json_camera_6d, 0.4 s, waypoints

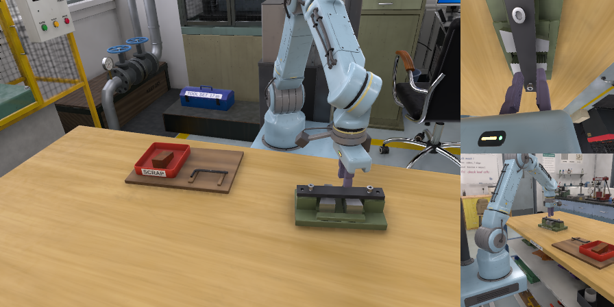R 247 44 746, 7 85 52, -5 -52 85, 23. Camera 549, -7 -84 -53
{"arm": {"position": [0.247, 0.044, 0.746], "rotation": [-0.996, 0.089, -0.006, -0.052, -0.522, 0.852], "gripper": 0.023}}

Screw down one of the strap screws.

{"arm": {"position": [0.279, 0.043, 0.728], "rotation": [-0.631, 0.449, -0.632, -0.772, -0.292, 0.564], "gripper": 0.020}}
